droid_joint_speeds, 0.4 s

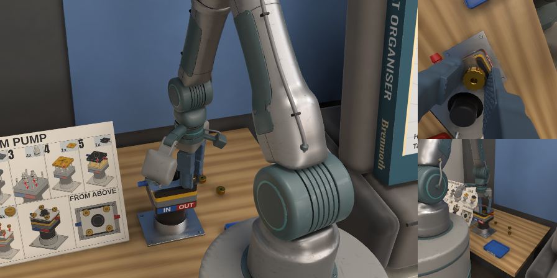R joints -14 32 132 -1 16 -35, 415 94 182, 1 0 -100, -76 65 -1, 30. Torso joints 378. Base. Camera -619 366 1086, 77 -24 -59, -26 -96 5

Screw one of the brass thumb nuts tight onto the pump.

[0.03, 0.00, 0.00, 0.02, 0.01, -0.98, 0.85, 0.000, 0.000, 0.000, 0.000]
